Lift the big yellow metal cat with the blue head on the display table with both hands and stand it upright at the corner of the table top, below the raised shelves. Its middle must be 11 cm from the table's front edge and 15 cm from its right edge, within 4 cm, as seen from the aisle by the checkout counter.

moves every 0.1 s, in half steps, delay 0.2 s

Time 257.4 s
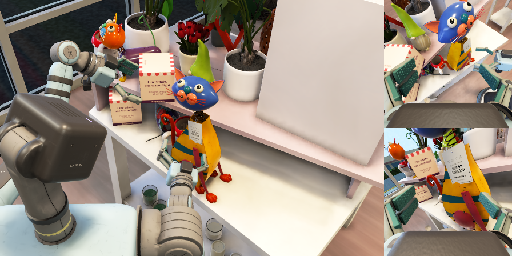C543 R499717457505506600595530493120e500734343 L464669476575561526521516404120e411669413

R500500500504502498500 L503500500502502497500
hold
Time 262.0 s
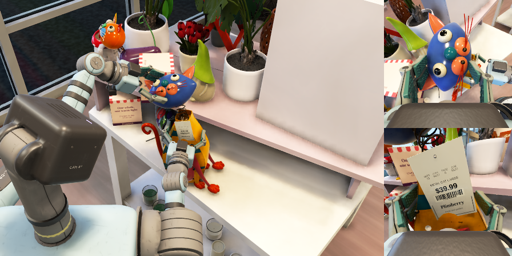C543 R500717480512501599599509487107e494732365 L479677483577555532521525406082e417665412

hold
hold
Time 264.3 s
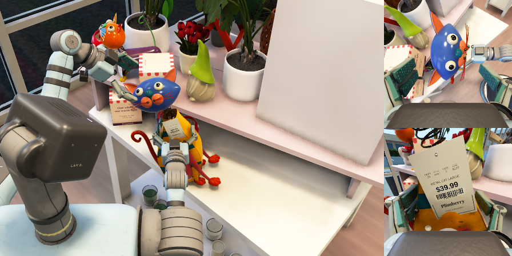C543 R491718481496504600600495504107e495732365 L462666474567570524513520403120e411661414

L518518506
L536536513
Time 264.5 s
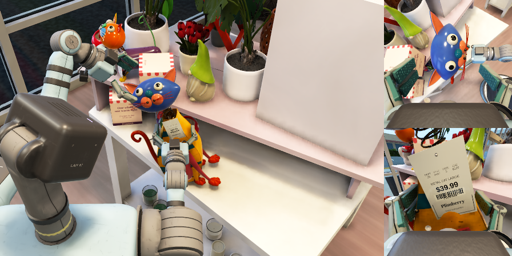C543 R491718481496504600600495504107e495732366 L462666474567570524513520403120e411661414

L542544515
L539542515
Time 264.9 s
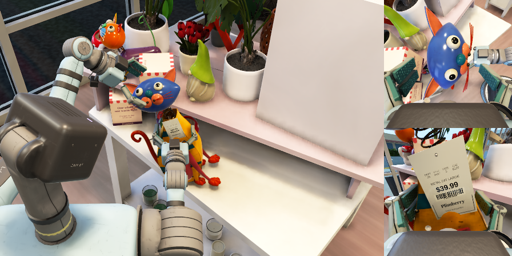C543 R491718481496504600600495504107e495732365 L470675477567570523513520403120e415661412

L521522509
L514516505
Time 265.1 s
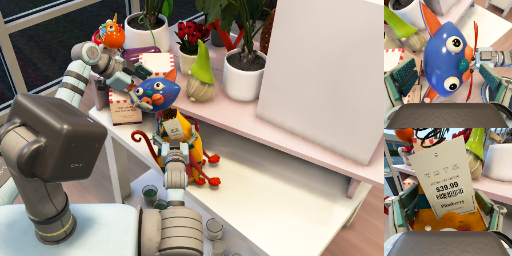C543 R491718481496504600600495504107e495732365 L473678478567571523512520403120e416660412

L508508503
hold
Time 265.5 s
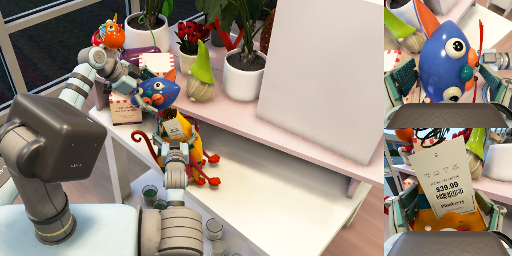C543 R491718481496504600600495504107e495732366 L475681479567570523513520403120e417659412

L500500500500500500460
L500500500500500500460
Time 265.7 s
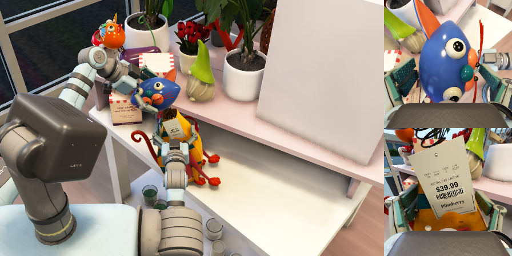C543 R491718481496504600600495504107e495732366 L475681479567570523513520403120e417658412

L500500500500500500460
L498500499500500500460
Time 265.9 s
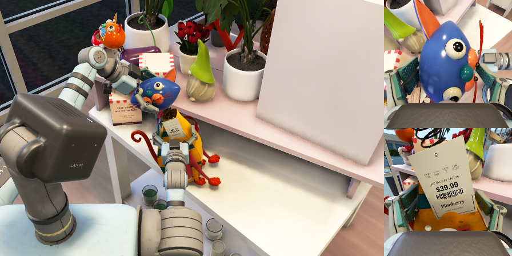C543 R491718481496504600600495504107e495732366 L475681479567570523513520403103e417658412

L498500499500500500490
L498500499499500502490
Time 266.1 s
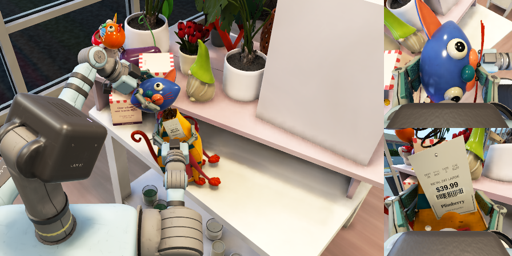C543 R491718481496504600600495504107e495732366 L475681479567570524513520403096e417658412

L500500500499500502490
L500500500500500500500
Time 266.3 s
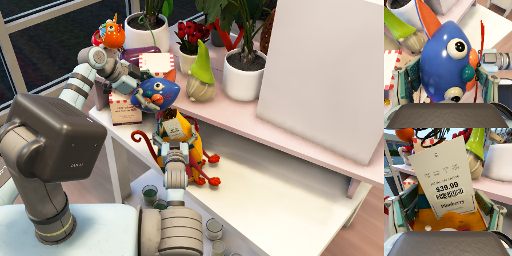C543 R491718481496504600600495504107e495732366 L475681479567571524513520403096e417658412

hold
hold
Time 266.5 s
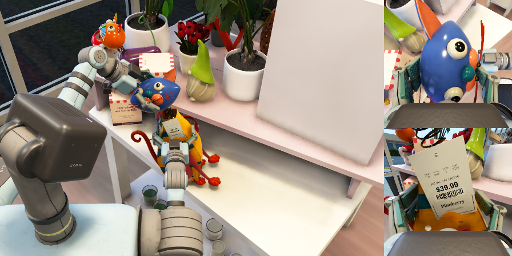C543 R491718481496504600600495504107e495732366 L475681479567571524513520403096e417658412

hold
hold
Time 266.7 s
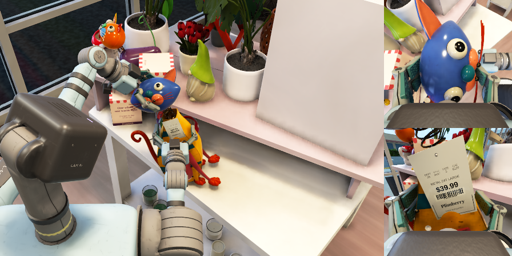C543 R491718481496504600600495504107e495732366 L475681479567570524513520403096e417658412

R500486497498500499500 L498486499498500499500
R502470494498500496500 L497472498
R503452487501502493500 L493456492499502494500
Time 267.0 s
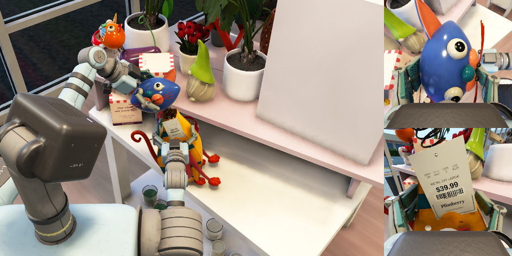C543 R491717481496505600600495504107e495732366 L475680479567571523513519403096e417657412

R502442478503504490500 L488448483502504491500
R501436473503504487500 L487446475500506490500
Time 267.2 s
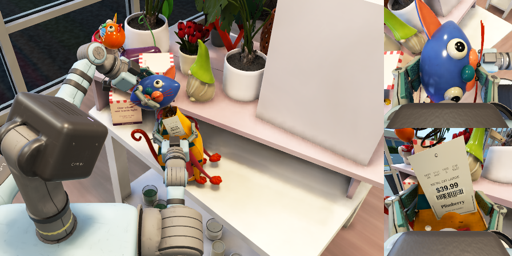C543 R491713480497507600600492504107e494732366 L475676479568570523513519403096e416655412

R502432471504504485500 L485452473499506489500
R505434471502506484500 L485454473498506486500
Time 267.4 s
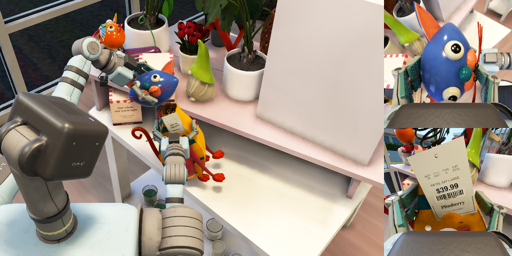C543 R492707477499507600599487502107e493731367 L473670477571567522512519403097e415657412

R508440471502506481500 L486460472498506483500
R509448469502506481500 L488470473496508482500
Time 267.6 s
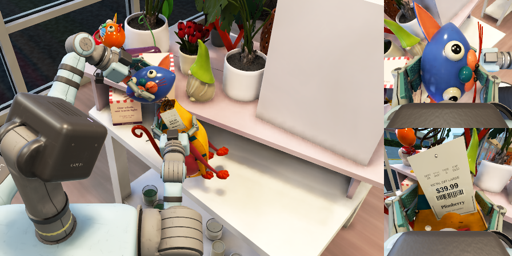C543 R492702475500507600599483501107e492731367 L472666475573565521511518402097e414657412

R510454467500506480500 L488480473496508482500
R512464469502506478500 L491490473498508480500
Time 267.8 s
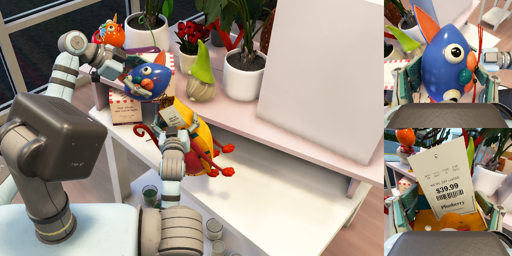C543 R493697472503508600597476499107e490731368 L471662472578560519511517402097e413660413

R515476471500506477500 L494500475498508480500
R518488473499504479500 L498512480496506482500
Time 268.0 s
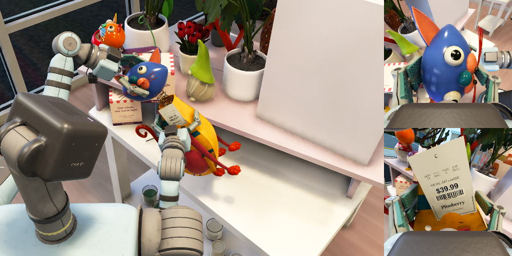C543 R495692467507509599594466497107e488730368 L469660469583553515509515401097e411666414

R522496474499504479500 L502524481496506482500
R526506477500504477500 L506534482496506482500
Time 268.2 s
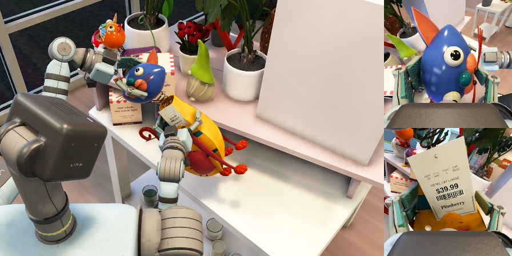C543 R496691465509510599592460496107e488730368 L469660467586549514508513401096e410668413

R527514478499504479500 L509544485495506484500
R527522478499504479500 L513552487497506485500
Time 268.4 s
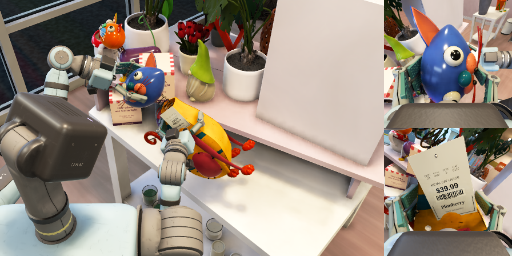C543 R499693462511510599587451495107e491732365 L469664465591541511507511401095e409678412

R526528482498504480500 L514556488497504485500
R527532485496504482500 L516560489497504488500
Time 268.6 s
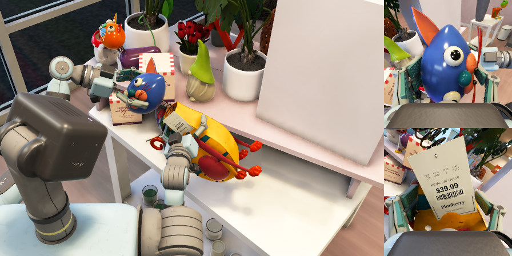C543 R502695460513510599584446495107e493732363 L470668465593536509506509401095e409681411

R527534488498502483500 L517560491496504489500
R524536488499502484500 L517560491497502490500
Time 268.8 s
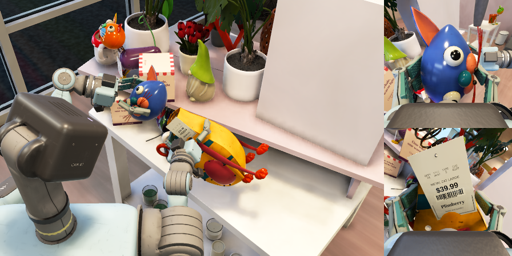C543 R505698459515511598580440494107e496733359 L472674464595530508506508400095e410687409

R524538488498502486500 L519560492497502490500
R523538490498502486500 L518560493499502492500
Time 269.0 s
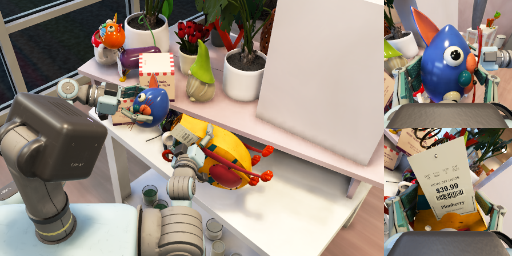C543 R508704457517511598576435494107e503734353 L474682463597524506505506400095e411694405

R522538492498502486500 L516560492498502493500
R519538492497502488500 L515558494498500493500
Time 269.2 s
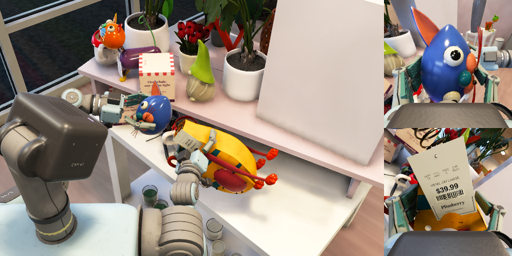C543 R511708456518511598573432494107e505734351 L475687462598521505504505400095e411696404

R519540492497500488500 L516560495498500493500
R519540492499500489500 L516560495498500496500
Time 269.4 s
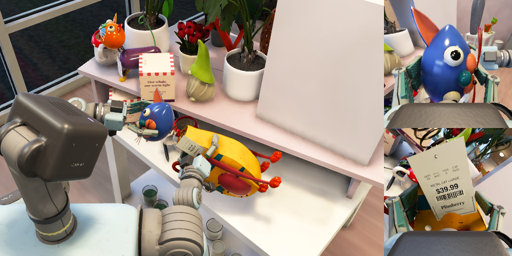C543 R514714456519512597569428495107e510733346 L478695462598517504504504400095e411700402

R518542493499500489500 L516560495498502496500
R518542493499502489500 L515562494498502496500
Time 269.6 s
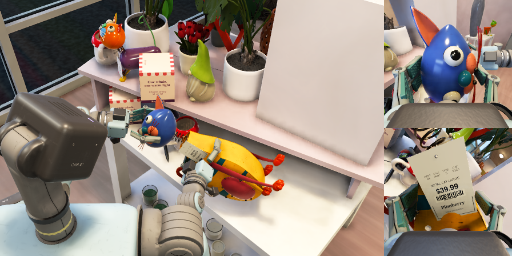C543 R516718455519512597567426496107e511733344 L479700462599514504504503400095e412701401

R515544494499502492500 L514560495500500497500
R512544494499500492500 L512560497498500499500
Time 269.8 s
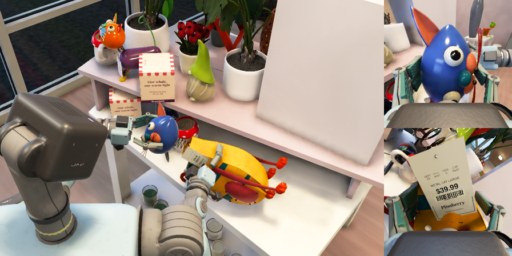C543 R518724454520512597564423496107e514732340 L481708461599511503503502400095e412702400

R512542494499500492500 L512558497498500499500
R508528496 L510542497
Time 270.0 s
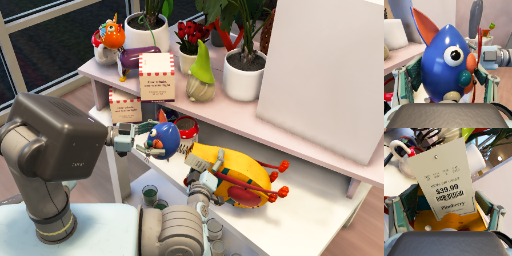C543 R520728454521512597562422496107e514732340 L482713461599510503503502400095e412702400

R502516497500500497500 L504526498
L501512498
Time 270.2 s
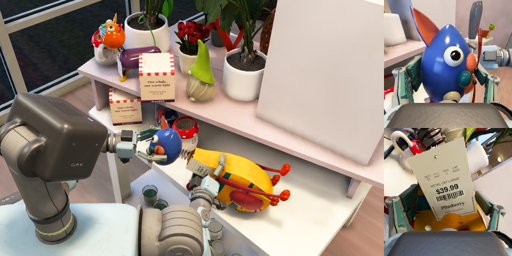C543 R522734454521512597560420496107e515732338 L484719461600507503503501400095e411700402

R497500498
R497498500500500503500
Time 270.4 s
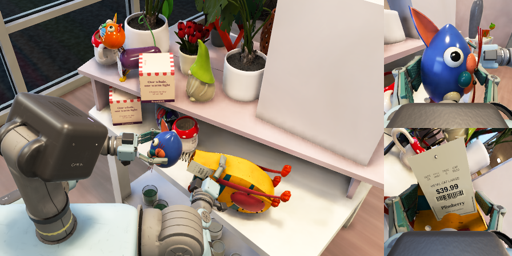C543 R522735453521512597558419497107e515732338 L483721460600508503503501400095e411699403

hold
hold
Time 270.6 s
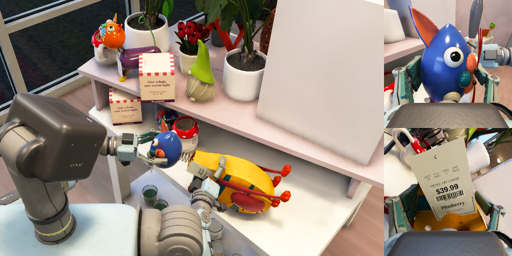C543 R522735453521512597558419497107e515732338 L483721460600509503503501400095e411698403

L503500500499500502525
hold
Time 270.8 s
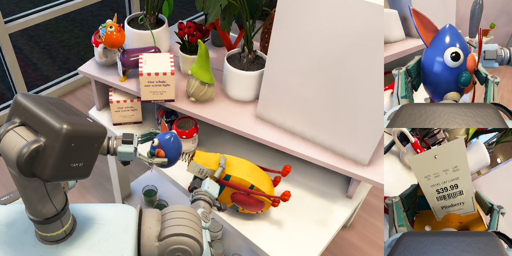C543 R522735453522512597558419497107e515732338 L483721460600509503503501400095e411699403

hold
hold
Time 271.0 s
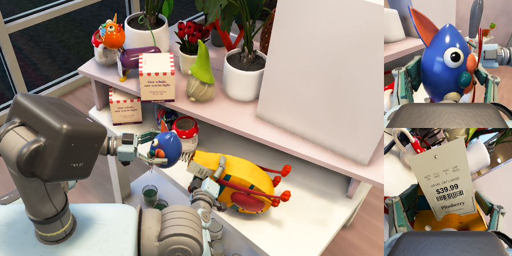C543 R522735453522512597559419497107e515732338 L484721460600509503503501400105e411698403

L498498499
hold
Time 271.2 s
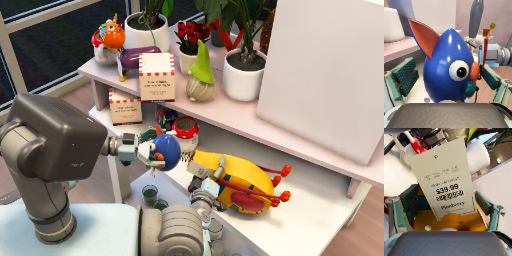C543 R522735453522512597558419497107e515732338 L484721460600509503503501400120e411698403

R501498498 L493498499
R512490501503504510500 L461496498
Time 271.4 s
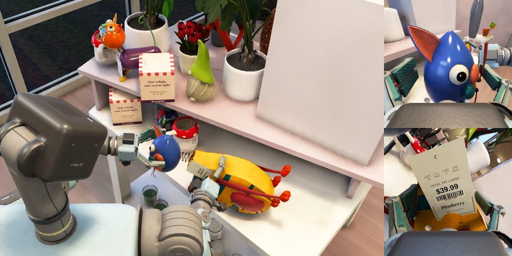C543 R522735453521512597558419497107e515732338 L484721460600509503503501400120e411698403

R525484504505510516500 L425492495501500498500
R538478507507516523500 L406490493
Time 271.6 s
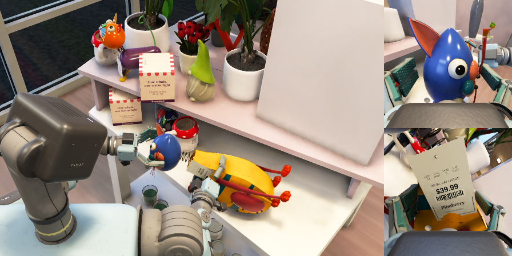C543 R523734454522512597560420496107e516732338 L480721460599510503503501400120e410701401

R549474508509522527500 L406492493
R556474506511524529500 L442496496
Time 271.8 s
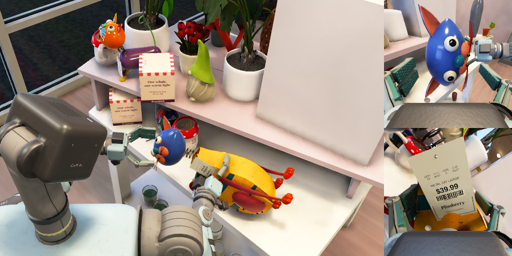C543 R527731454526512596566425491107e519731340 L470719460599509504504501400120e405707399

R560476501512522527500
R562478495515522527500
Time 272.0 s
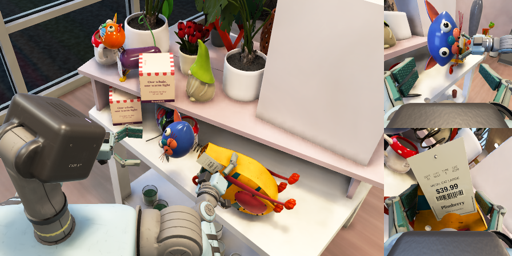C543 R531729455531512594571431485107e520731341 L463719460599509504504501400120e402708398

R565476492516522525500
R564478486516522525500
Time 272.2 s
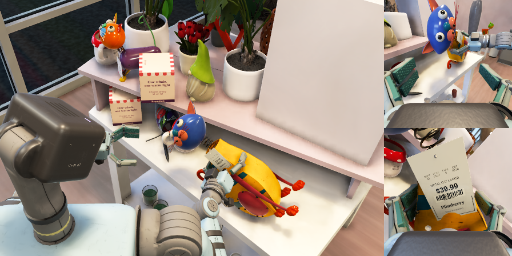C543 R537726455537511592576439477107e524729343 L462719460600509504504501400120e400709398

R560478481516520525500
R561482477517520523500
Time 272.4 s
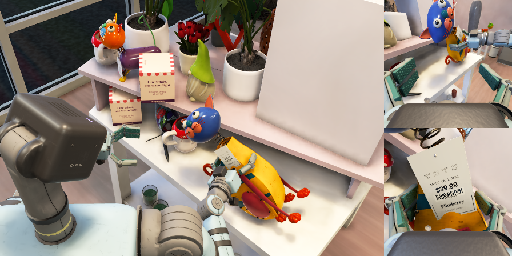C543 R544723454543510590579448468107e528727344 L463719460600509503503501400120e400708398

R561484474518520522500
R560486468520520523500
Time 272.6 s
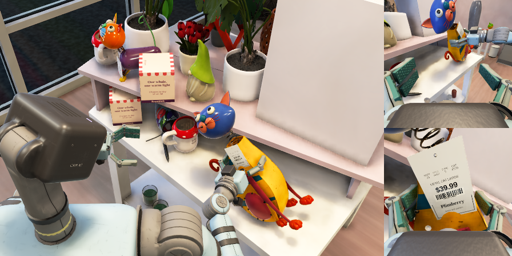C543 R550721451548510587581458460107e534725343 L463719460600509503503501400120e400708398

R557488466520518523500
R555490462520516520500
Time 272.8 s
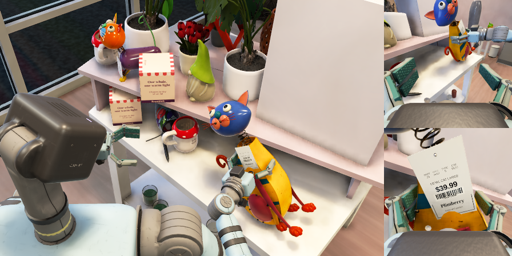C543 R557719448553508584582469451106e539721342 L463719460600509503503501400120e400708398

R555494459521516519500
R553494455521516519500 L498498499
